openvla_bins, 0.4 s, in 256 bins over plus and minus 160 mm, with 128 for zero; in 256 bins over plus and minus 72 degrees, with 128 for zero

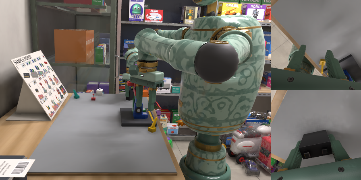R -27 21 1389, -5 97 25, -60 17 -78, 53. L 33 52 819, -4 97 25, -71 -21 67, 44. Base. Camera 416, 5 -97 -25

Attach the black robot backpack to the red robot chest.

128 128 128 128 128 128 100 128 141 128 128 129 128 101 128 128 128
